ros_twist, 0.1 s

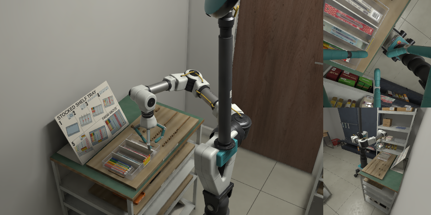R 405 24 145, -6 -1 -100, -99 -14 6, 46, tips 0 -30 168, 26 15 168, -25 15 168. Base. Camera -610 1147 1491, 52 -62 -59, -77 -64 0

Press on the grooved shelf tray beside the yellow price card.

twist: {linear: {x: -0.013, y: -0.032, z: 0.054}, angular: {x: 0.00, y: 0.00, z: 0.00}}
gripper: {position: 0.046}
thumb: {thumb_x: 0.000, thumb_y: 0.000, thumb_z: 0.000}
index: {index_x: 0.000, index_y: 0.000, index_z: 0.000}
middle: {middle_x: 0.000, middle_y: 0.000, middle_z: 0.000}
cmd_vel: {linear: {x: 0.000, y: 0.000}, angular: {z: 0.00}}
